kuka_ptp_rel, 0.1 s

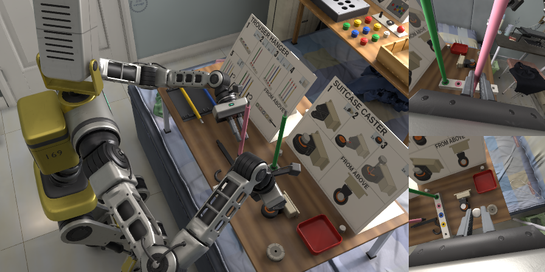R joints 33 80 -11 110 -103 89 26, 444 -433 525, 47 -3 -88, -8 -100 0, 19. L joints 55 6 -50 77 91 -59 132, 481 -159 469, -4 -92 -39, -100 4 -1, 13. Torso joints 337. Base. Camera 30 -881 1455, 26 60 -76, 91 -40 0

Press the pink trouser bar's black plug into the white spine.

R: GRIP(0.3)
L: PTP_REL {A1 -0.07, A2 -1.49, A3 0.38, A4 -2.25, A5 0.56, A6 0.55, A7 -1.69}
L: GRIP(0.0)
